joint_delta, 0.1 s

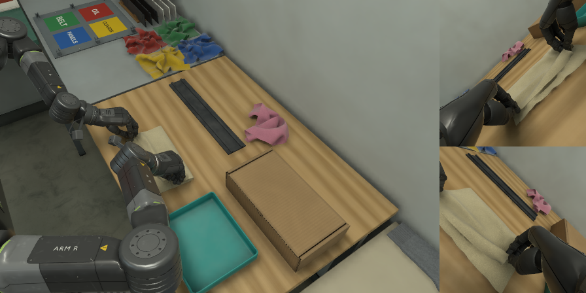R joints 97 37 -107 118 46 -64 83, 470 -74 22, 1 4 -100, 98 22 1, 0, tips 13 48 121, 22 55 125, 3 55 125, -13 50 122, -28 52 109. L joints 95 53 -115 134 16 -62 92, 440 135 23, 26 -7 -96, -93 26 -27, 0, tips 12 -51 121, 21 -46 124, 5 -55 129, -13 -47 122, -27 -49 109. Torso joints 257. Base. Camera 278 -651 841, 36 55 -76, 84 -55 0

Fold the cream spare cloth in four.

R523495514481564500459500t506522488i498484493m501492496r500500500 L523507510505534502483500t507477487i498516492m500515492l500500500 B500500500
